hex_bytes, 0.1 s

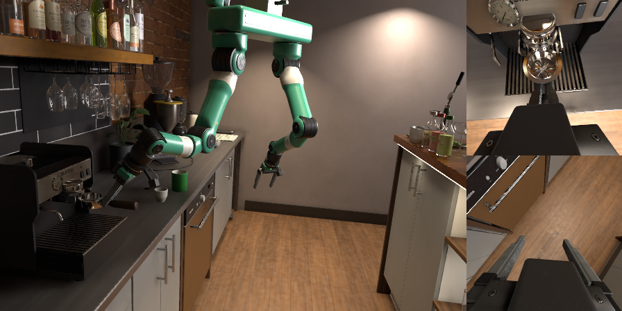R 181 559 1794, -17 90 40, 92 0 39, 80. L -364 404 1059, -58 81 9, 16 0 99, 11. Base. Camera 1471, 1 22 97, 100 -5 0

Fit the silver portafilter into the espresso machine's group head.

80080080080080080000083E802836800800800FFF800800800
